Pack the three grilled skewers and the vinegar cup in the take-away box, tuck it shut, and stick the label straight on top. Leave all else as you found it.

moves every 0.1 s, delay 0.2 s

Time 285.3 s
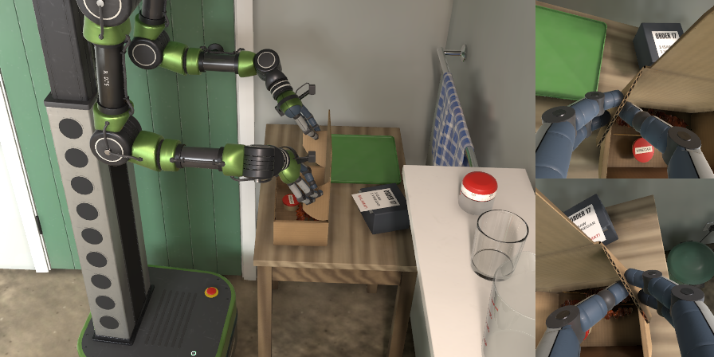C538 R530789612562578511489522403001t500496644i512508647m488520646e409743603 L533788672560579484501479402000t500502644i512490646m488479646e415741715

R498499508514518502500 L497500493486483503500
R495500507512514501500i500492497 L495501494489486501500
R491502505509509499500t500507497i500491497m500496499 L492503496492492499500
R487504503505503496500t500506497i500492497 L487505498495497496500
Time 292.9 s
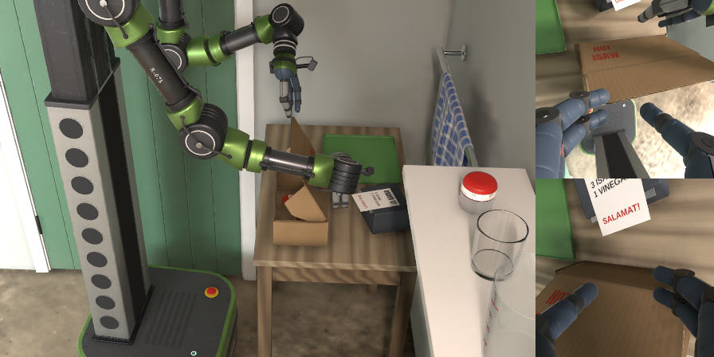C538 R548802632504591542504542409055t500464645i512536647m488536646e465732599 L515760658512595470471474408031t500524645i512476647m488477646e437744710

R497518534 L495504454504508508500
R497514523 L496503469503506506500
R497508513
hold
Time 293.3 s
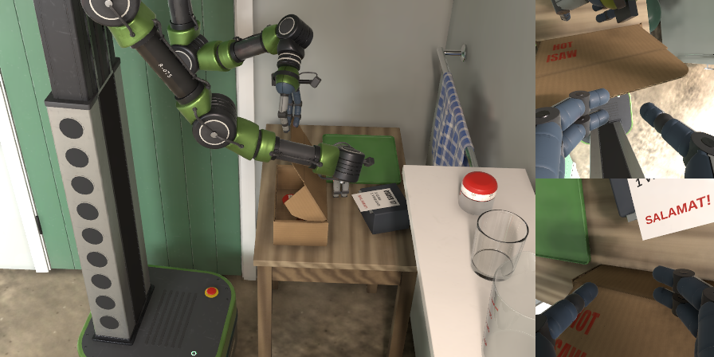C538 R549807645502591542504542409055t500464645i512536647m488536646e469730603 L514760642502596473467476409031t500524645i512476647m488477646e445743707

hold
L499500500
hold
hold
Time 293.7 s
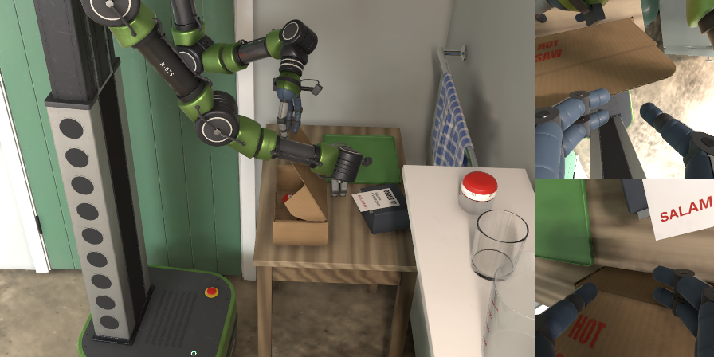C538 R548810648502591542504542409055t500464645i512536647m488536646e470729604 L513761638499597475464476410031t500524645i512476647m488477646e448743705

L499500500
hold
R500499500
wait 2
R499499500
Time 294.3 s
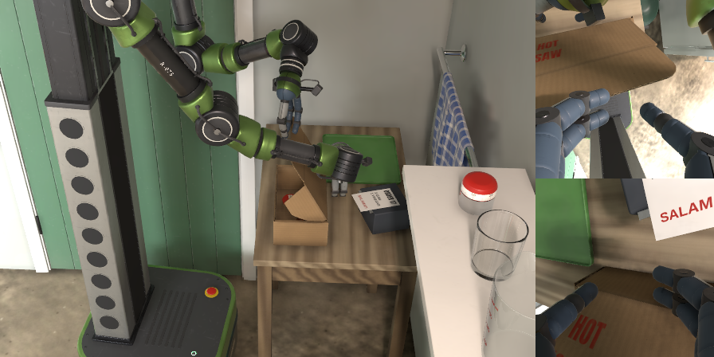C538 R549810648502591542504542409055t500464645i512536647m488536646e470729604 L513761638499597475465476410031t500524645i512476647m488477646e448743705

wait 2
R496500500500499500500 L498504500
R493501501 L498508500
R492502501 L496512500
R491502501 L494513501
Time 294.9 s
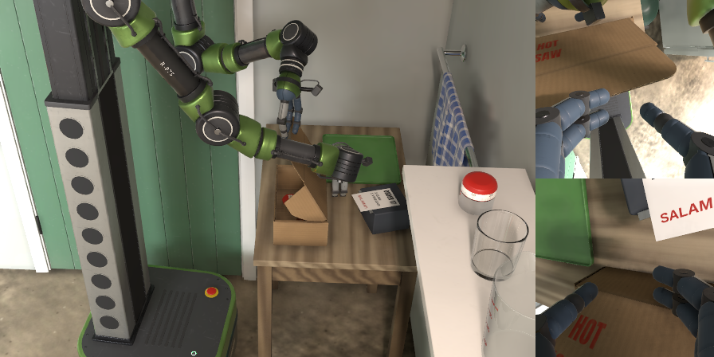C538 R548810648502591542504542409055t500464645i512536647m488536646e470729604 L513762638499597475465476410031t500524645i512476647m488477646e448743705

R492502500 L488515501
R492501500 L481518501
L471526501
L464531501i500501499
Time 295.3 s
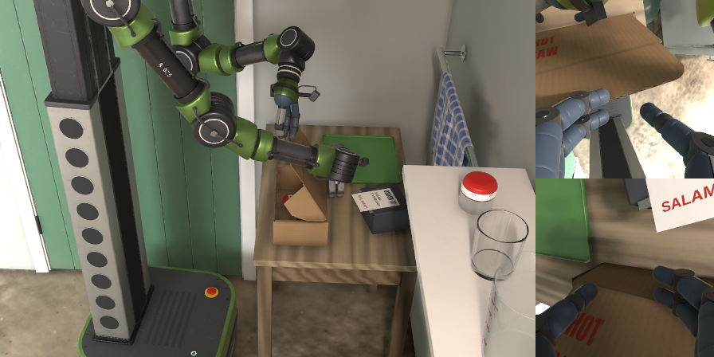C538 R546811649502591542505542409055t500464645i512536647m488536646e467731604 L510767638499597475465476410030t500524645i512477647m488477646e444743707

L464533501
R498500501 L469531501
L474529500500500497500
R498501500m500499501 L477528500499500493500
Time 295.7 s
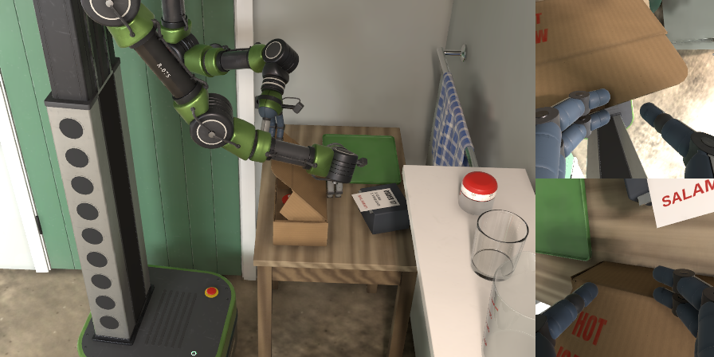C538 R545811649502591542505542409055t500464645i512536647m488536646e467731604 L499777639499597475465476410029t500524645i512477646m488478646e433743713

L480526500499500490500i500500501m500498501
L482524501499500487500m500497501
R497501500m500499500 L485522500499500484500
Rm500499500 L488521500499500482500
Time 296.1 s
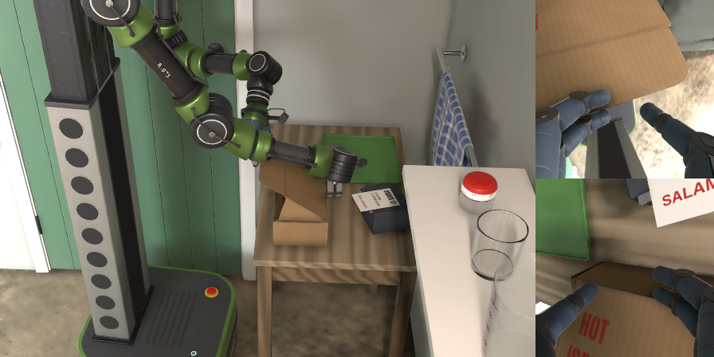C538 R545811649502591542505542409054t500464645i512536647m488536647e467731604 L493784639506596474463478410029t500524645i512477646m488479646e427743717

L491518500499500481500m500496501
R497502500 L495515500499500482500
L498513500499501483500i500499501
L500512500499501484500m500494501
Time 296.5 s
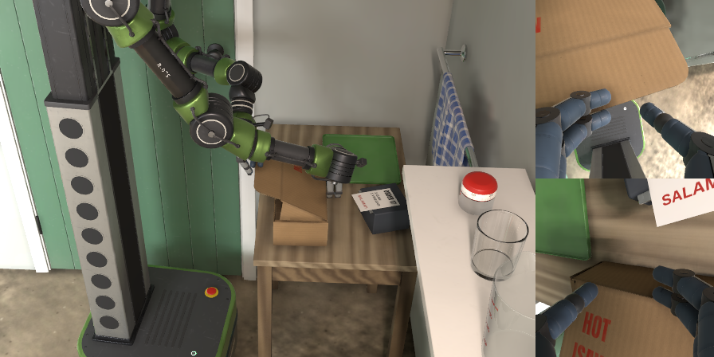C538 R545811649502591542505542409054t500464645i512536647m488535647e467731604 L489791639527593474460486410028t500524645i512478646m488479646e418740728

L501513499499500485500i500497501m500493502
L502514499499500486500
L504514498499500486500m500490504
L505514499499501486500i500495502m500488504
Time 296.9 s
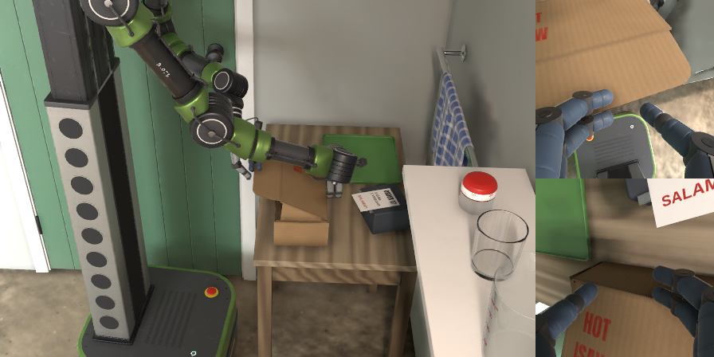C538 R545811649502591542505542409054t500464645i512536647m488535647e467731604 L489794639540588473458491410026t500524645i512480646m488482644e416739733

L507515498499501484500i500494502m500486504
R494502501500500501500 L508516498499501483500i500492502m500484505
R491501501502497498500m500499499 L510517498499501481500i500491503m500482505
R489501500504494494500m500499499 L511517498499501482500i500491503m500481505
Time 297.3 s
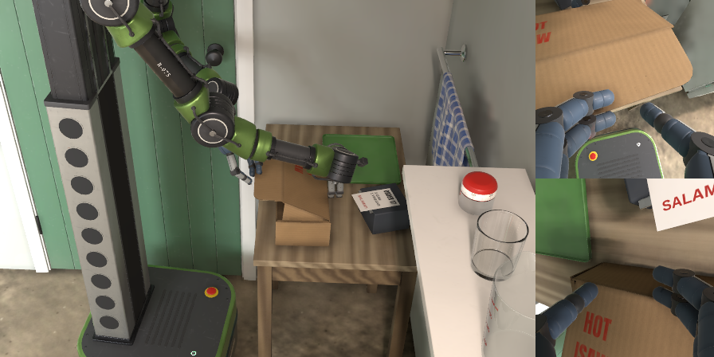C538 R546811649503591542506542409055t500464645i512536647m488536647e468731604 L490799639555579473457498410025t500524645i512480645m488483645e417737738

R489500500505491490500 L511514498500500485500m500483503
R489499500505490488500 L511512499500500489500m500485501
R489499500506489488500 L511509499500500493500
R489499499506489488500 L511509499
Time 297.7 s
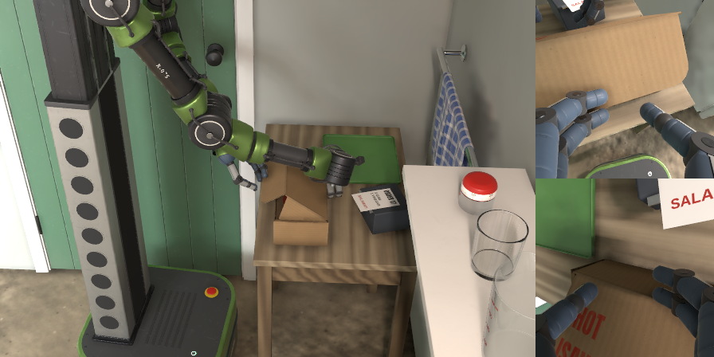C538 R544811649507589546516544412054t500464645i512536647m488535646e466732604 L493803639567569472457505410032t500524645i512475646m488477649e418737739

R489500498506489488500 L512508499501500502500i500498504m500487499
R489500498506489488500 L512507499501500507500m500487499
R489501498506489488500 L514505498501500512500i500498506
R489501498506489488500 L516503498501500515500i500498506
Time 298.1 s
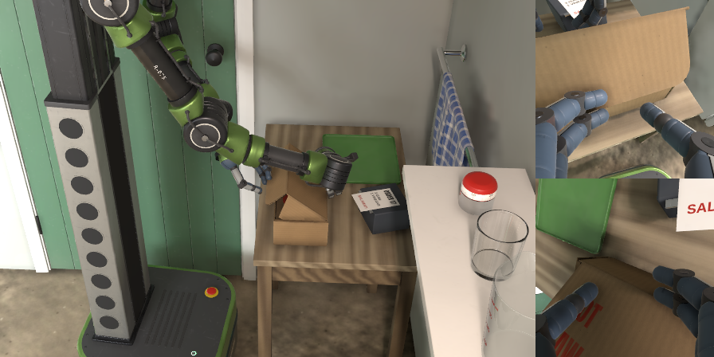C538 R542810649514584553536546419055t500464645i512536647m488537646e463733602 L496806639569567472457506410031t500524645i512476644m488477648e419738737

R490501498506489487500m500497501 L518500498501500516500i500498503m500500499
R490501498505489488500 L517499498500500515500m500509499
R492501499504492492500 L513498498500500511500i500499501m500511499
Li500499500
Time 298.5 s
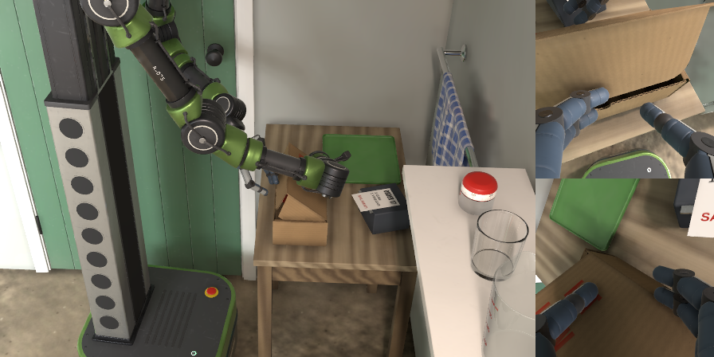C538 R540809648519578560553544427055t500464645i512536647m488537647e462734601 L501807639557577473457500410035t500524645i512476649m488468647e419740729

Rm500496500 Li500499499m500505500
L502499499
Li500499499
Rm500495500 Li500499499
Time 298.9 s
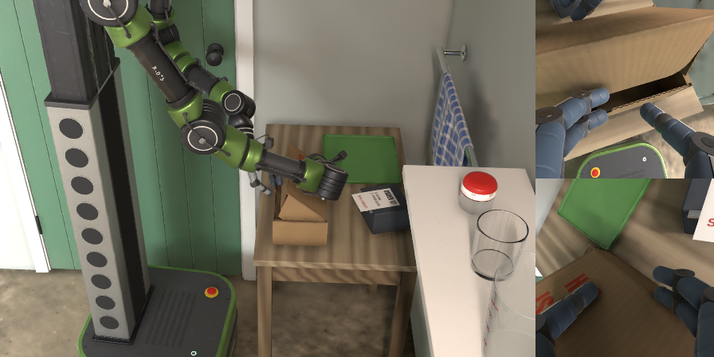C538 R539809648519576562558543430055t500464645i512536647m488537647e462734601 L502807639553580473457498410031t500524645i512476648m488476647e420740727

R496502500500500497500 L501500500500501501500i500499499
R494503500500501490500m500495499 L502500501500501502500i500499499
R492504500500501485500m500495499 L501503501500501503500
R491505501500501482500t500499501 L499507501500501505500
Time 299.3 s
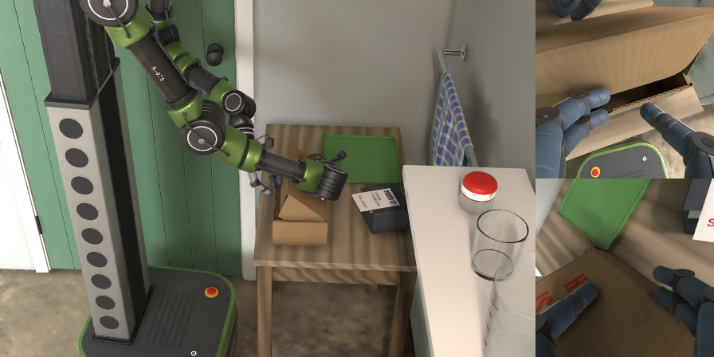C538 R539810648522575562559540430055t500464645i512536647m488536647e460734601 L503807639552581473457497410030t500524645i512478646m488477647e420740727

R490507501499500481500 L497510500500500505500
R491508501499500481500 L496512500500500506500
R492509501498500483500m500498500 L496512500500500506500i500497501
R492509501498500484500m500499500 L496511500500500506500
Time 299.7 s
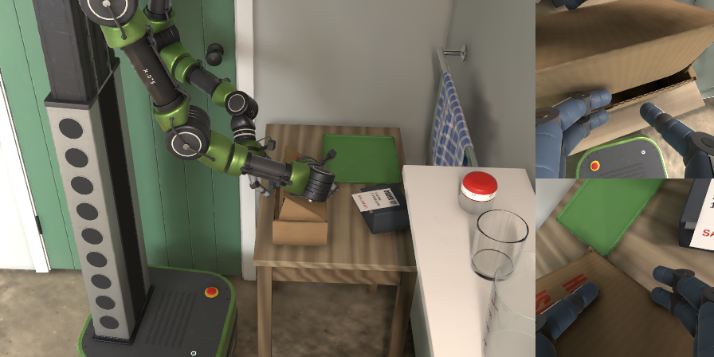C538 R538810648536570562565530430053t500464645i512536647m488534646e453738601 L502810639548583473456496410030t500524645i512478646m488477647e420741725

R493509501498500486500 L495507499500500505500i500496501
R493509501498500487500 L492504499i500496501
R494509501498500488500t500499501m500501500 L488500499
R494509501498500488500 L482497500
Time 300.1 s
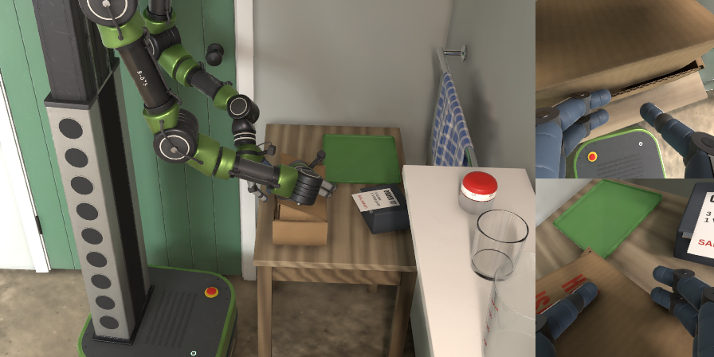C538 R537811648548562562569517429054t500464645i512536647m488534646e445740601 L499814639542586473457493410030t500524645i512477646m488477647e421741724

R494509501498500487500t500499500 L481495501499500499500i500499501
R494509501498500486500 L484494502499500497500i500502500
R494509501498500485500 L490491503499500494500
R494509500498500484500 L491489505500500491500
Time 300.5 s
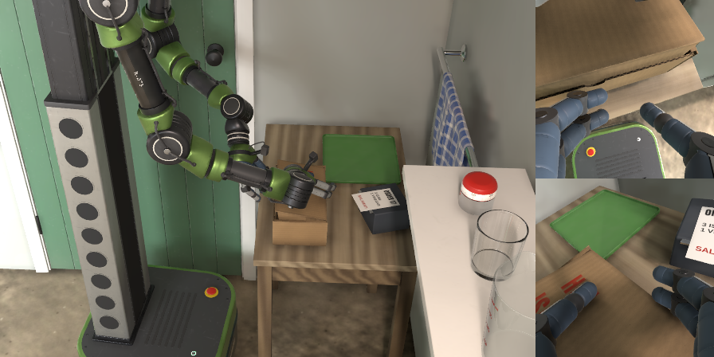C538 R536812648557555561571506430055t500463646i512536647m488535646e441741601 L494813640543586473457493410031t500524645i512475647m488477647e419740728

R495508500498501485500m500499500 L493487505500500490500
R495507500498501487500 L493488505500500491500
R496506500499501490500m500498500 L495490503499500493500
R496507500499500493500
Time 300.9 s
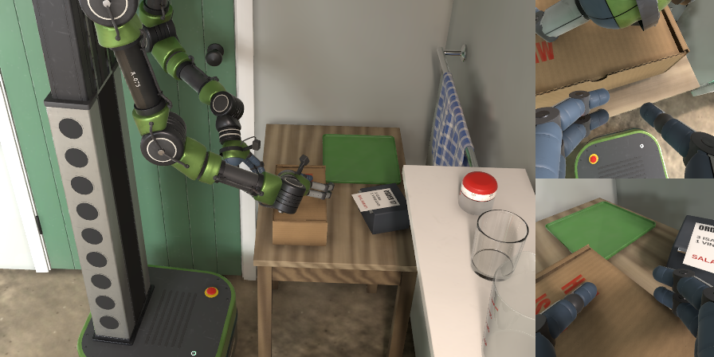C538 R535813648565545561570493429056t500463645i512536647m488537647e438742601 L492809641552581472456497410031t500524645i512477647m488477647e416738734

Rm500497500
R498507500498500498500
hold
hold
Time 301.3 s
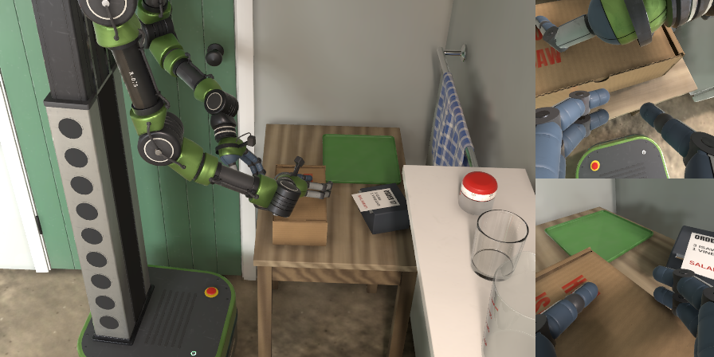C538 R535813649568540561570490429055t500464645i512536647m488536647e437742601 L491808642554579472456498410031t500524645i512477647m488477647e416737736

Rt500498501
Rm500497500
hold
hold
Rm500497499 L501500500
L501501500
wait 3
R500501498497502502500t500503501i500495500m500495500 Li500501500m500501500
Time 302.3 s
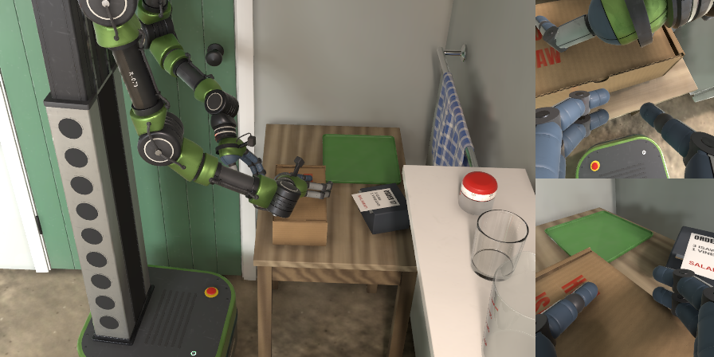C538 R535813648568540561570490429055t500464645i512536647m488535646e437742601 L491808641554579472456498410031t500524645i512477647m488477647e416738736

R502494494497503506500t500505500 L502499501t500496499i500504499m500504499
R503488485497505511500i500495500 L508495505t500498500i500502500m500502500
R503483474498506516500t500506500i500494500m500501500 L517491510501501500500t500496499i500503499m500504499
R500485463499508519500t500505500i500494500m500502500 L531486513504502499500t500500501i500501500m500499500
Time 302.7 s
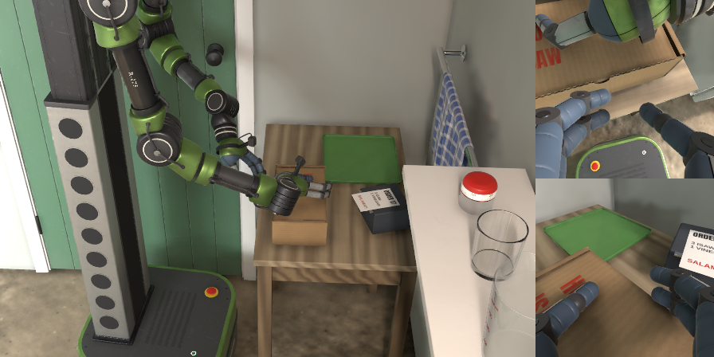C538 R536812647567545559569492428047t500467646i512532647m488532647e435742601 L492808642554579472456498410026t500522645i512479646m488479647e415738735

R496490455500508521500t500505500i500494500m500503500 L542484514508504498500i500500501m500499500
R494494450500509521500t500506500i500494500 L545487508513506497500i500499500
R495496448500509522500t500506500i500494500 L542494500518508496500
R495496448500509522500t500506500i500494500 L538499494521510495500
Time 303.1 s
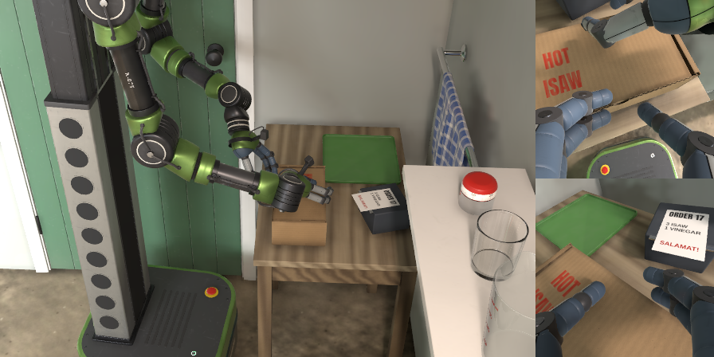C538 R535808634560560553562507422039t500473646i512525647m488534647e434743600 L504803646554580475453505412026t500522646i512479647m488479646e416740727

R495497448500508522500t500506500i500494500 L536501490522511495500
R494497448500508522500t500506500i500494500 L535501490522511495500
R493497449500508522500t500506500i500494500 L535500489522510495500
R494497452500509522500t500506500i500494500 L534500489522510494500
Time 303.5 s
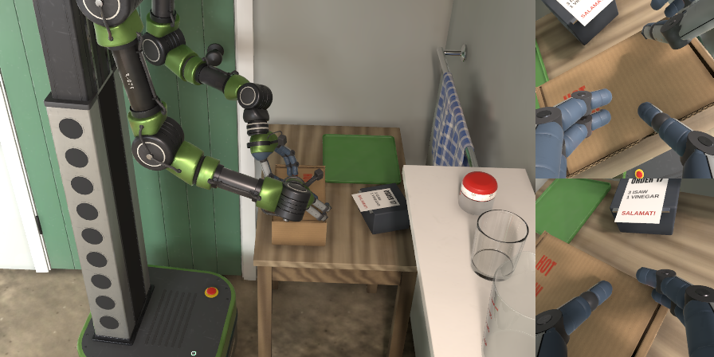C538 R533808616548573548551522417029t500481646i512518647m488535647e436742597 L516804643557581487444527422026t500522646i512479646m488479646e428743718

R493497457500509522500t500506500i500494500 L534501489522511494500
R493498468500509522500t500506500i500494500 L534501489522511495500
R493498479500508522500t500506500i500494500 L534501489522511495500
R493499489500508522500t500506499i500494499 L535501490522511495500
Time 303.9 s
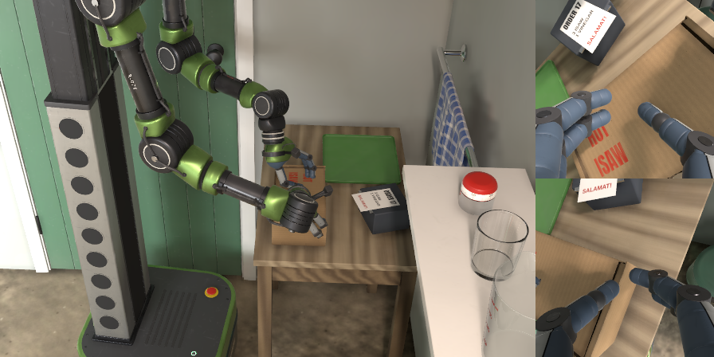C538 R531807603536582545538532413019t500487646i512512647m488535647e441741593 L526804640561579499438546436026t500522646i512479646m488479646e437744711

R492499496500508523500t500502499i500498499m500499500 L534501490522511495500
R492500500500509522500t500509496i500493497m500492499 L534501490522511495500
R492500501500508521500t500503500i500497500m500497500 L535502490521511495500
R493500501500507518500m500495500 L538505491520510495500
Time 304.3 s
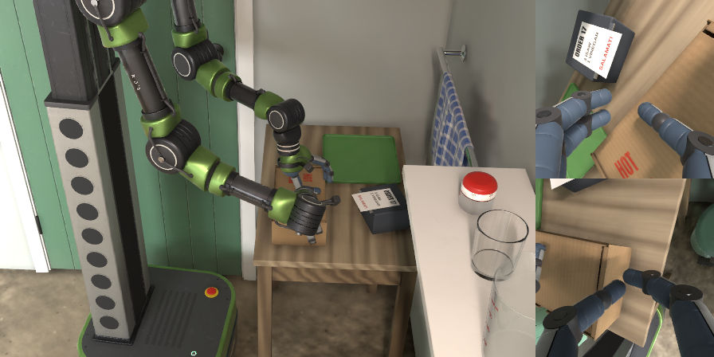C538 R528807599516589543518540410009t500493644i512506646m488533646e446739591 L539805637566574511435565461026t500522646i512479646m488479646e451741697

R495499501500505514500m500496501 L541508492517508496500
L539510494511505497500
Rm500495500 L534511497
Rm500494500 L522508500
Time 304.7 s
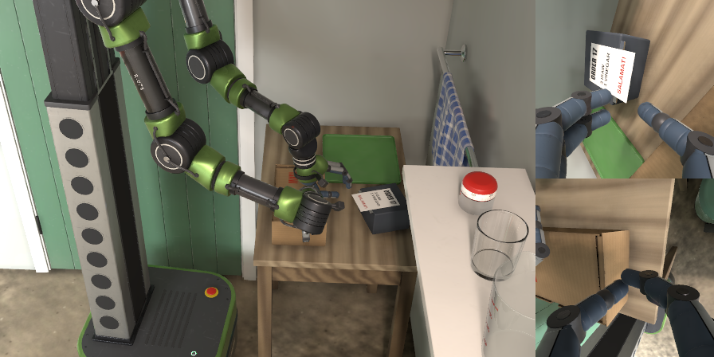C538 R526807599504590542505542410005t500495645i512505647m488528647e448739590 L551806634571568518435573480026t500522646i512479646m488479646e460738688

Rm500494500 L511504501500501500500
Rm500495500
Rm500494500
Rm500494500 L499499501500500500500
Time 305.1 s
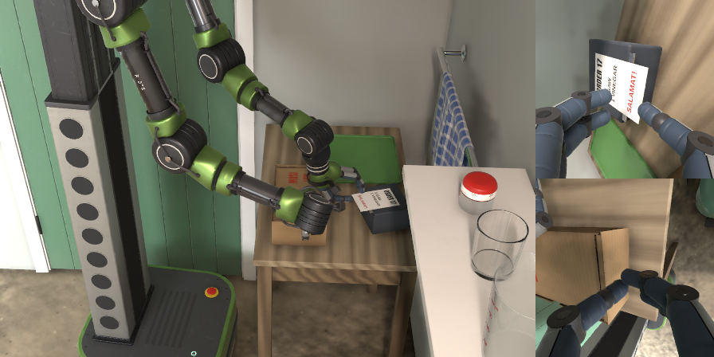C538 R526807599502591542504542410002t500495645i512505647m488522647e449738590 L558809633572567519435574483026t500522646i512479646m488479646e468734682

Rm500494500
Rm500494500
Rm500494500
R499500502m500494500 L498499501
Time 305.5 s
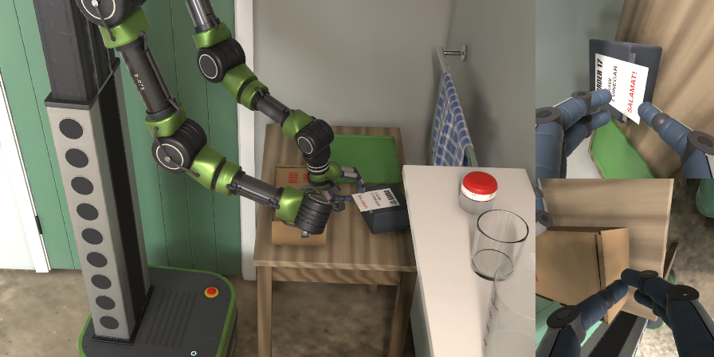C538 R526807599502591542504542410000t500495645i512505647m488515647e449738590 L558809633572567519435574483026t500522646i512479646m488479646e468734682

Rm500494500 L498498501
Rm500494500
Rt500502499i500498499m500498499
Rt500510495i500491496m500492496
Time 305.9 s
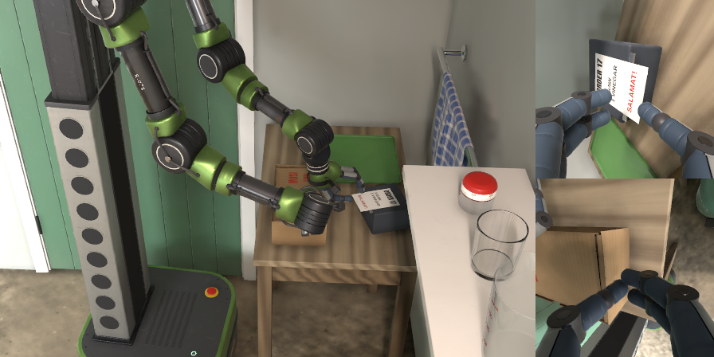C538 R526808599502591542504542410000t500495645i512505647m488508647e449738590 L558809633572567519435574483026t500522646i512479646m488479646e468734682

Rt500517491i500486493m500488494
Rt500519489i500484492m500486493
Rt500511494i500489495m500492496 L500503501
Rt500504498i500495498m500498499 L501509501
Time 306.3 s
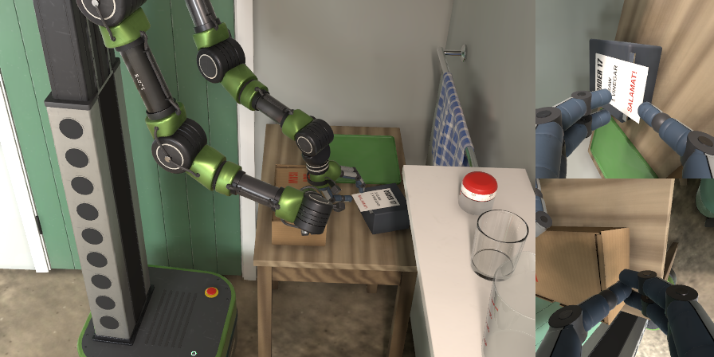C538 R526808599502591542504542410000t500499643i512503646m488504645e449738590 L558809633572567519435574483026t500522646i512479646m488479646e468734682

Rt500498501i500499500m500502501 L503514501500501500500
L505517501
Ri500499499m500501500 L507517502
Ri500499499 L508515503
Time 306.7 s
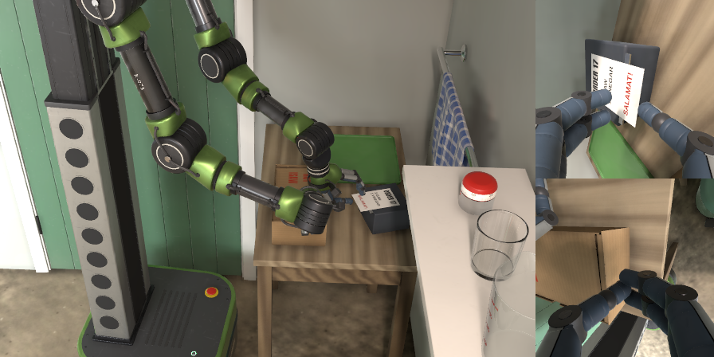C538 R526808599502591542504542409000t500497644i512504647m488506646e449738590 L559813633572567519435574484026t500522646i512479646m488479646e470732680

L507510503
hold
hold
Rt500500499m500499500
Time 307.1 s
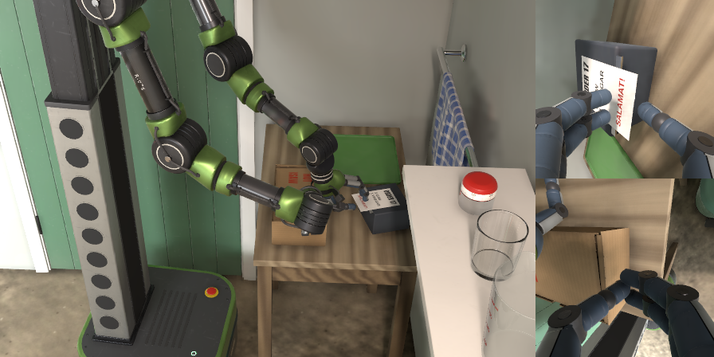C538 R526808599502591542504542410000t500497644i512504646m488506646e448738590 L562817634572567518435574484026t500522646i512479646m488479646e473730678

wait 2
Lt500495499i500504500m500504500
Lt500494499m500505500
L500499501i500504500
Lt500495500i500504500m500505500
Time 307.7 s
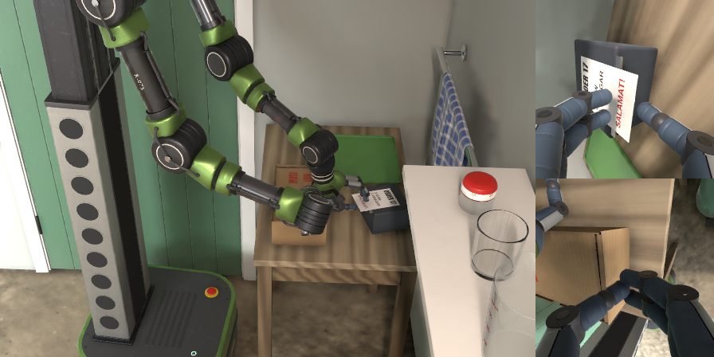C538 R526808599502591542504542410000t500496644i512504646m488506646e448738590 L562817634572567518435574484021t500519645i512481646m488481647e474730678

Lt500496500i500504500m500505500
Lt500496500i500504500m500505500
Lt500496500i500504500m500505500
Lt500496500i500504500m500505500
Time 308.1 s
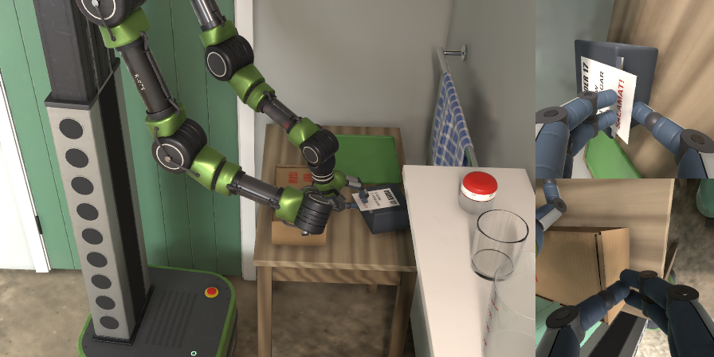C538 R526808599502591542504542410000t500496644i512504646m488506646e448738590 L562817634572567518435574484010t500513645i512485646m488487647e474730678

Lt500496500i500504500m500505500
Lt500496500i500504500m500505500
Lt500501500i500505500m500500499
Lt500501500i500505500m500500499
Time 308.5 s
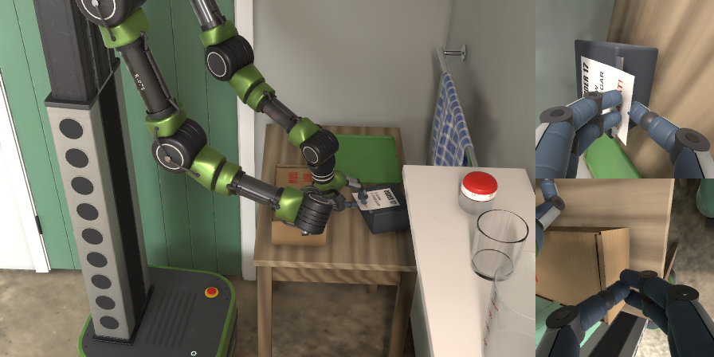C538 R526808599502591542504542410000t500496644i512504646m488506646e448738590 L562817634572567518435574484003t500510646i512490646m488490647e474730678

Lt500497499i500501500m500504499
Lt500491497i500502498m500507498
Lt500487495i500505497m500509497
Li500507496m500510496
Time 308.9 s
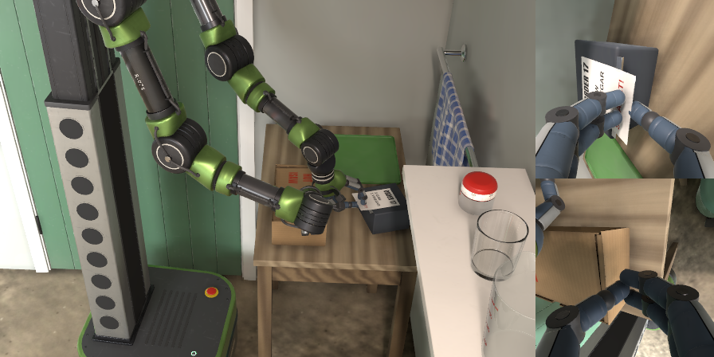C538 R526808599502591542504542410000t500496644i512504646m488506646e449738590 L562817634572567518435574484003t500511646i512491647m488491647e474730678

Li500508497
Lm500511496
L499500501
hold
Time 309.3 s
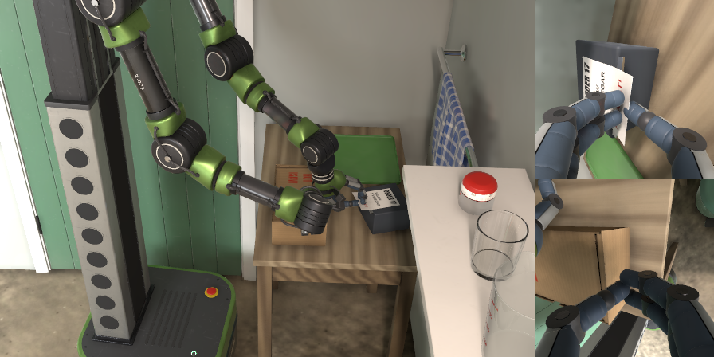C538 R526808599502591542504542410000t500496644i512504646m488506646e449738590 L562817634572567518435575484000t500508645i512491646m488491647e474730678

L499499501
L499498501
Lm500511495
L498498501
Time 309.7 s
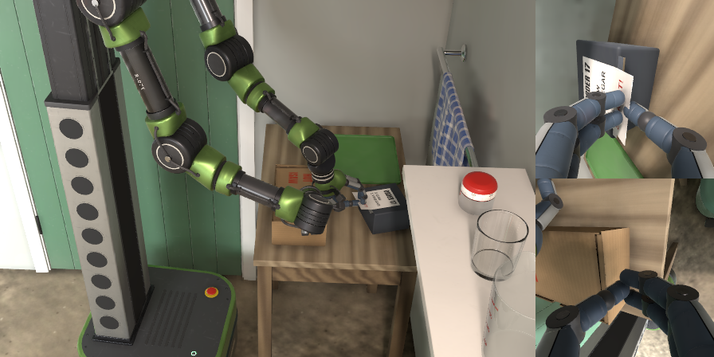C538 R526808599502591542504542410000t500496644i512504646m488506646e449738590 L562816634572567519435575484000t500508645i512492646m488492647e474730678

L498498501
L498498501
L498497501
L500492502500500498500
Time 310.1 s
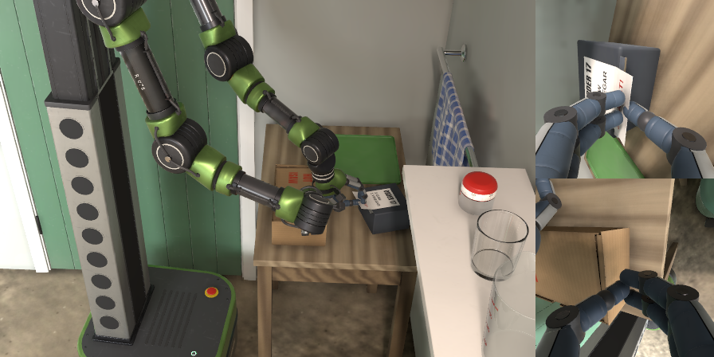C538 R526808599502591542504542410000t500496644i512504646m488506646e448738590 L562816634572567518435574484000t500507645i512492646m488492647e473730679

Rt500501500 L502486502501500496500
L504479503501500495500
L506474503501500494500
L509470504501500493500t500494497
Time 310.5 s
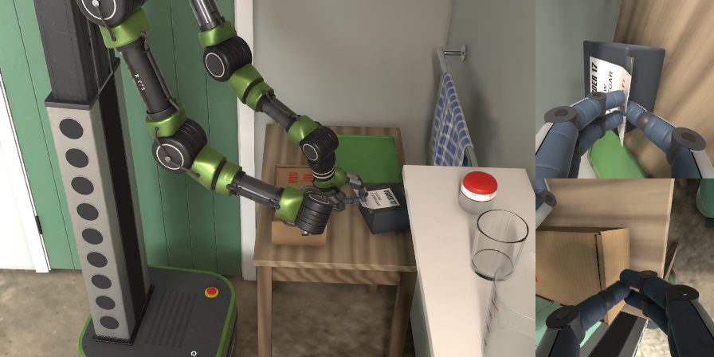C538 R526808599502591542504542410000t500496644i512504646m488506646e448739590 L563813634574564519438577485000t500506644i512492646m488493646e472732680

L511467504502500493500
L510463503502500493500
L504462503502500494500
L487463504501503495500
